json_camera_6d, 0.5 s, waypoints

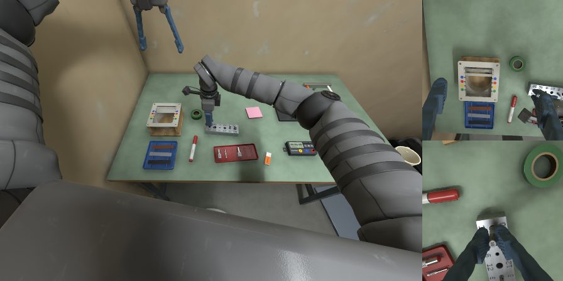R -8 -89 679, 0 54 84, 10 -84 53, 8. L -178 -339 523, 0 54 84, 99 10 -7, 124. Camera 593, 0 -54 -84
{"right": {"position": [-0.008, -0.089, 0.679], "rotation": [-0.995, -0.084, 0.052, 0.099, -0.839, 0.535], "gripper": 0.008}, "left": {"position": [-0.178, -0.339, 0.523], "rotation": [0.125, -0.835, 0.536, 0.992, 0.105, -0.067], "gripper": 0.124}}

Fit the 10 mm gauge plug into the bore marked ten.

{"right": {"position": [-0.008, -0.087, 0.681], "rotation": [-0.995, -0.084, 0.052, 0.098, -0.839, 0.535], "gripper": 0.000}, "left": {"position": [-0.178, -0.339, 0.523], "rotation": [0.125, -0.835, 0.536, 0.992, 0.105, -0.067], "gripper": 0.124}}
